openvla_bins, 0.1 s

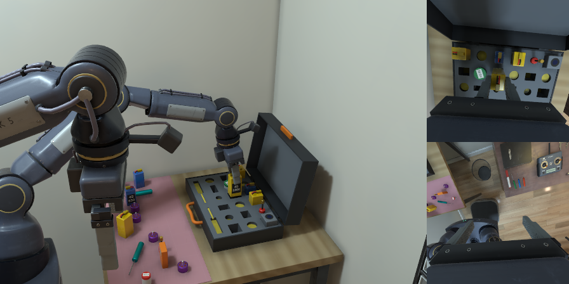R -140 124 641, -1 88 48, 12 47 -87, 110. L 65 106 1398, 16 84 51, 29 46 -84, 29. Base. Camera 1669, 0 -88 -47

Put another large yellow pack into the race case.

128 128 128 128 128 128 255 128 129 129 128 128 128 48 128 128 128
